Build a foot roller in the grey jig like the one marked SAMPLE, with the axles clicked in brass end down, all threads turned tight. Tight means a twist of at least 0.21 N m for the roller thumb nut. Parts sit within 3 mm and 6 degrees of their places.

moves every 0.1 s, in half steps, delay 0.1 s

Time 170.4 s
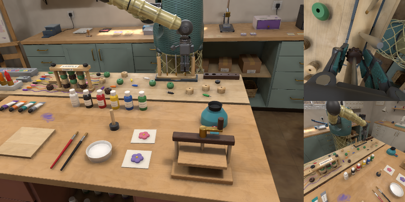C530 R543632576500600500519500598051e436521593

hold
hold
hold
R502486502
R502468502
R502440500e488470521
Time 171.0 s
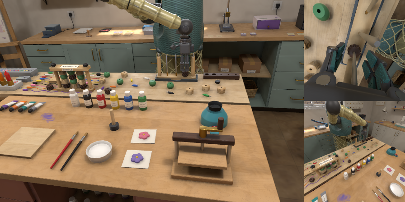C530 R543630577500600501519499598058e436521593

R500418500e485466527
R500404498e485460531
R507402495e491460529
R522420478e513470513
R538444459e533482493
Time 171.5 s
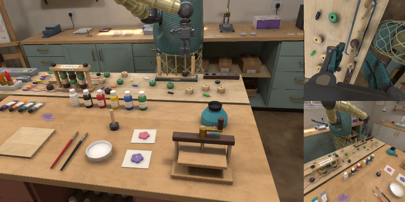C530 R544607575501600500519500598058e433511601

R556476439e557496471
R567500426e572510457
R570522424e577522451
R567538426498500500500e575530453
R561552431e573536455
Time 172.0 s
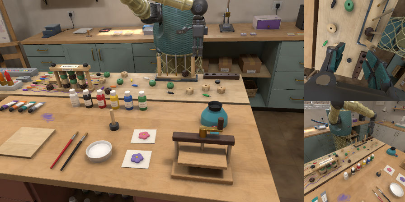C530 R558603560500600501518499598058e448511593

R558562437e568542456
R556568439e566548458
R554572439e566552460
R554574441e566554464
R552572443e568556466
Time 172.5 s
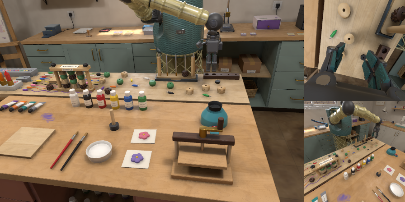C530 R575621541500600501519499598058e467523582

R549570446e563554472
R543566450e557552475
R531552465e540540484
R518536482e523526490
R507518493
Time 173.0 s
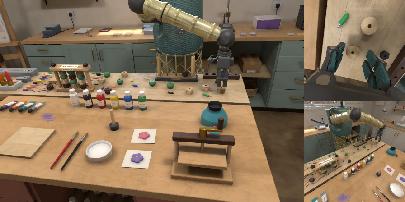C530 R586637529500600501519499598058e483537574

hold
hold
hold
R498514500
R496528500
R498538500
